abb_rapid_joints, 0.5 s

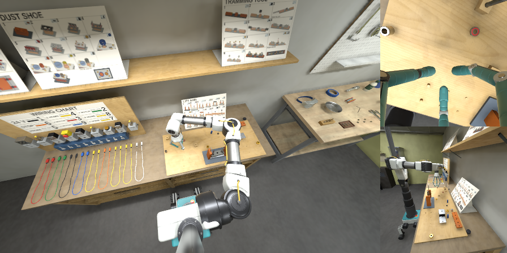R joints 89 25 -96 92 -92 89 -18, 485 -30 113, -4 -9 -100, -9 -99 9, 32, tips 0 -22 199, 19 11 199, -20 12 200. Torso joints 434. Base. Camera 52 -22 1085, 53 -11 -84, -21 -98 0
MoveAbsJ [88.6,25.3,-96.1,91.8,-92.3,88.8,-17.9], vmax, fine, tool0;
g_MoveTo 31.8;
Set_thumb [0.0,-22.1,199.1];
Set_index [19.1,11.1,199.3];
Set_middle [-19.5,11.5,199.7];
Set_torso [433.7];
Set_base [0.0,0.0,0.0];

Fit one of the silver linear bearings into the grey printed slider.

MoveAbsJ [87.5,6.3,-97.3,76.3,-93.6,87.6,-23.4], vmax, fine, tool0;
Set_thumb [0.0,-22.3,199.1];
Set_index [19.4,11.3,199.4];
Set_middle [-19.4,11.3,200.2];
Set_base [0.1,0.0,0.0];
